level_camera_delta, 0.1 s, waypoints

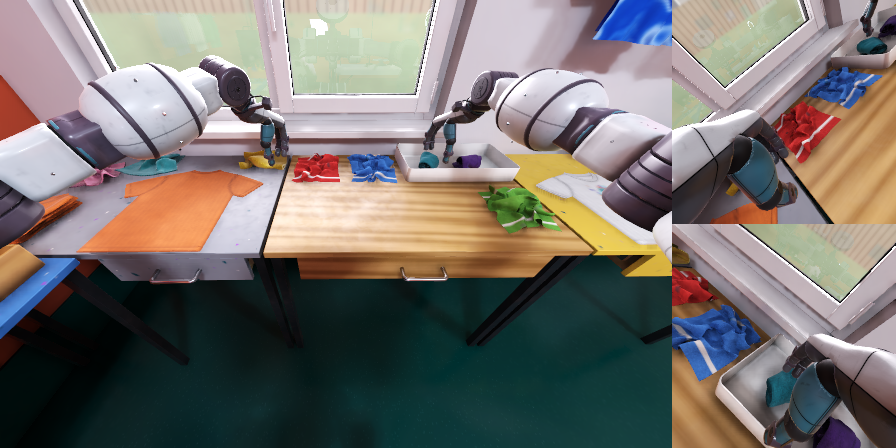R 374 354 796, 0 100 0, -25 0 97, 92, tips 21 2 153, 30 114 154, 6 115 154. L -193 321 691, 0 100 -1, -31 0 -95, 45, tips 21 -25 154, 29 -90 155, 5 -90 154. Base. Head 0 42. Camera 1220, 0 67 74, 100 0 0

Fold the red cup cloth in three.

R500499500498500499501t500500500i500500500m500501500 L509501503501501500499t500500500i500500500m500500500 B497505499 E498501
